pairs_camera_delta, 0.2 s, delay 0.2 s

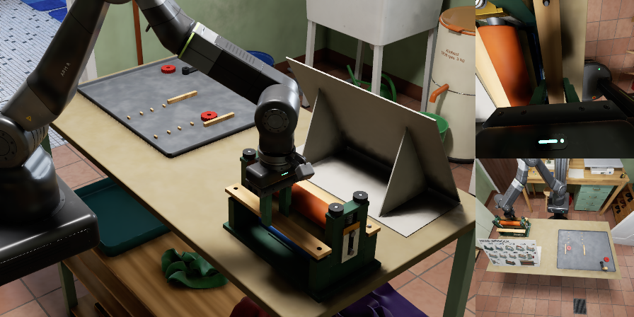R 72 109 1331, 1 86 51, -79 32 -52, 33. Base. Camera 890, -1 -86 -51

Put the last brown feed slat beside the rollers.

position x=+1 y=+10 z=+6 grip=-33 | base forward=+0 left=+0 turn_left=+0.0
